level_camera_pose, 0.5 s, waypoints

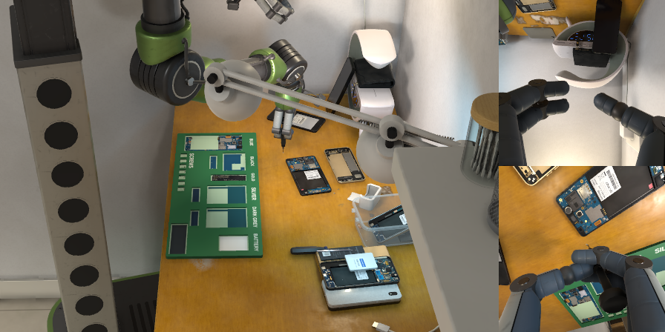R 88 985 1490, -4 100 -2, -28 -3 -96, 0, tips 0 4 125, 12 -2 128, -12 3 128. L 98 752 1655, 77 64 -8, 8 4 100, 26, tips 0 22 129, 12 -22 131, -12 -21 131. Base. Camera 1054, 0 58 81, 100 0 0
R522746622496600498472497404000t500500500i500500500m500500500 L525688664577564492508504600026t500500500i500500500m500500500 B500500500

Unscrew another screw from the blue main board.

R527751623498600500457499410000t500514487i500486490m500488493 L525688664577564492508504600024t500499500i500502500m500501500
